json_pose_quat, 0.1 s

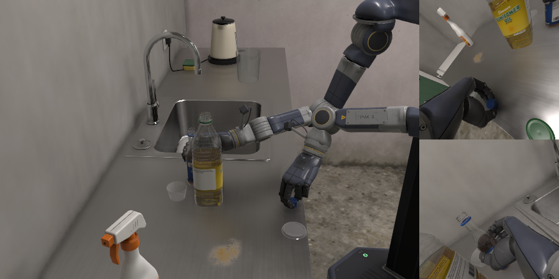R 708 -349 85, 92 30 -26, 33 -94 5, 38, tips 16 21 124, 22 74 125, 4 74 125, -13 72 122, -27 69 109. L 571 -78 17, 0 0 -100, -99 -12 0, 19, tips 15 -31 124, 24 -65 125, 6 -64 125, -10 -41 57, -22 -41 52. Camera 1326 551 729, -53 -70 -47, -79 62 -4
{"right": {"position": [0.708, -0.349, 0.085], "rotation": [0.082, -0.779, -0.146, -0.604], "gripper": 0.038, "thumb": [0.016, 0.021, 0.124], "index": [0.022, 0.074, 0.125], "middle": [0.004, 0.074, 0.125], "ring": [-0.013, 0.072, 0.122], "little": [-0.027, 0.069, 0.109]}, "left": {"position": [0.571, -0.078, 0.017], "rotation": [0.002, -0.749, 0.662, 0.001], "gripper": 0.019, "thumb": [0.015, -0.031, 0.124], "index": [0.024, -0.065, 0.125], "middle": [0.006, -0.064, 0.125], "ring": [-0.010, -0.041, 0.057], "little": [-0.022, -0.041, 0.052]}}

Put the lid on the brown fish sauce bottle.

{"right": {"position": [0.706, -0.348, 0.097], "rotation": [0.083, -0.779, -0.145, -0.604], "gripper": 0.023, "thumb": [0.019, 0.061, 0.108], "index": [0.021, 0.050, 0.118], "middle": [0.005, 0.060, 0.121], "ring": [-0.013, 0.066, 0.120]}, "left": {"gripper": 0.004, "thumb": [0.016, -0.049, 0.118], "index": [0.022, -0.055, 0.122], "middle": [0.006, -0.054, 0.120], "little": [-0.022, -0.042, 0.051]}}
